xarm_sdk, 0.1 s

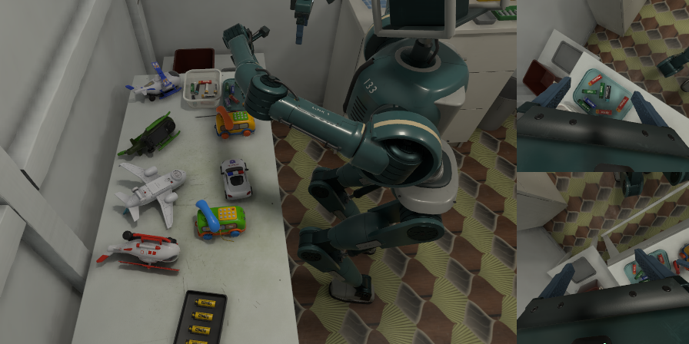R 342 -367 941, 0 0 -100, 0 100 0, 110. L 474 -206 878, -10 -53 -84, -60 71 -37, 110. Base. Camera 216 783 1614, 15 -60 -79, -97 -24 0
right.set_servo_cartesian([341.8, -367.2, 941.1, 180.0, 0.0, -180.0])
right.set_gripper_position(850)
left.set_servo_cartesian([474.2, -206.1, 878.4, -156.3, -22.9, -149.1])
left.set_gripper_position(850)
base.move(0.0, 0.0, 0.0)

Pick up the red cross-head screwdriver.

right.set_servo_cartesian([341.8, -367.2, 941.4, 180.0, 0.0, -180.0])
left.set_servo_cartesian([487.2, -172.6, 874.7, -163.1, -13.5, -153.5])
base.move(-0.1, 0.1, 0.0)
